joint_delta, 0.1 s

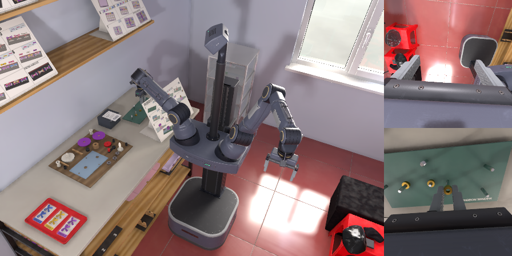R joints 102 46 -37 69 44 61 -59, -211 -665 70, 0 0 -100, -100 -7 0, 16. L joints 28 1 2 79 -18 91 -28, 341 463 408, 0 0 -100, 0 -100 0, 110. Torso joints 536. Base. Camera 1375 497 1441, -70 -32 -64, -45 89 4

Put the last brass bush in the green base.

R500504502502502495498493 B500500500
